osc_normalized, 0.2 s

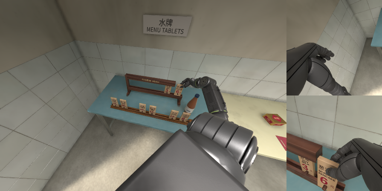R 373 -645 213, 46 33 -83, 64 -76 5, 6, tips 14 30 104, 18 49 106, 4 48 105, -11 46 103, -23 44 92. L 433 249 591, 0 0 -100, -100 0 0, 81, tips 13 10 103, 18 -89 104, 3 -90 105, -11 -90 102, -24 -88 86. Base. Head -39 47. Camera 113 -51 718, 53 -43 -73, -62 -78 0

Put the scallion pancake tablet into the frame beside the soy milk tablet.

[0.051, -0.052, -0.021, 0.000, 0.000, 0.000, 1.00, -0.009, -0.004, -0.002, 0.000, 0.000, 0.000, 0.000, 0.000, 0.000, 0.000, 0.000, 0.000, 0.000, 0.000, 0.000, 0.002, -0.001, 0.000, 0.000, 0.000, 0.000, -1.00, 0.000, 0.000, 0.000, 0.000, 0.000, 0.000, 0.000, 0.000, 0.000, 0.000, 0.000, 0.000, 0.000, 0.000, 0.000, 0.000, 0.000, 0.000, 0.000, 0.000]
